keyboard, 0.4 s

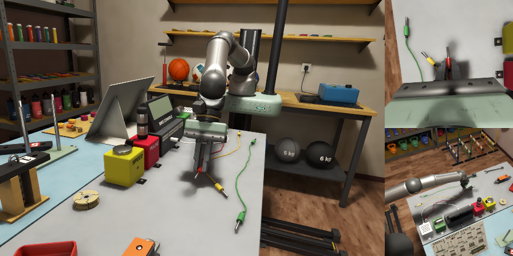R 38 298 571, -10 91 -41, -95 3 30, 12. Base. Camera 347, 2 32 95, 100 -5 0

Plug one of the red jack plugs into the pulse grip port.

> a9 r18 w11 k2 e16 l1 x12
